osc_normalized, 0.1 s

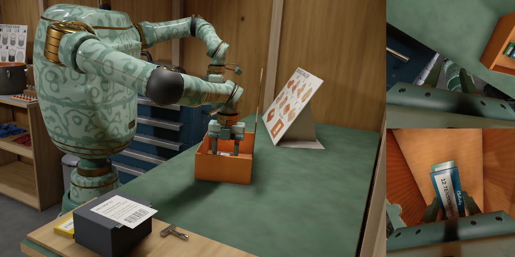R 493 -70 36, 0 0 -100, 100 -1 0, 54. L 417 220 147, 0 0 -100, 1 -100 0, 44. Base. Camera 581 -1103 450, -18 94 -29, 98 19 3

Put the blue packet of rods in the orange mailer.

[0.000, 0.002, -0.004, 0.000, 0.000, 0.000, -0.21, 0.000, 0.000, 0.000, 0.000, 0.000, 0.000, 0.19, 0.000, 0.000, 0.000]
